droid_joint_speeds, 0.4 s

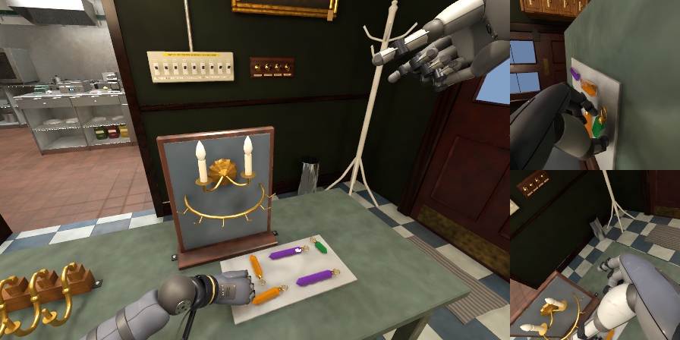R joints 126 57 -61 106 -92 100 -58, 464 -230 582, 51 67 -54, 68 -70 -23, 72, tips 15 -12 123, 15 105 124, 6 44 75, -10 40 66, -21 39 60. L joints 37 31 -57 105 49 -45 -60, 539 0 18, 69 -14 -71, 20 98 0, 21, tips 14 -22 125, 15 -72 126, 6 -44 74, -10 -40 66, -21 -39 60. Torso joints 610. Base. Camera 141 -8 592, 89 -8 -45, -9 -100 0

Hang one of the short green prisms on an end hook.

[0.00, 0.00, 0.00, 0.00, 0.00, 0.00, 0.00, 0.25, 0.000, 0.000, 0.000, 0.000, 0.000, 0.000, 0.000, 0.000, 0.000, 0.000, 0.000, 0.000, 0.000, 0.000, 0.000, 0.00, 0.00, 0.00, 0.01, 0.00, -0.01, 0.01, 0.88, 0.002, -0.015, 0.000, 0.002, 0.020, 0.000, 0.000, 0.000, 0.000, 0.000, 0.000, 0.000, 0.000, 0.000, 0.000, 0.000, 0.000, 0.000, 0.000]
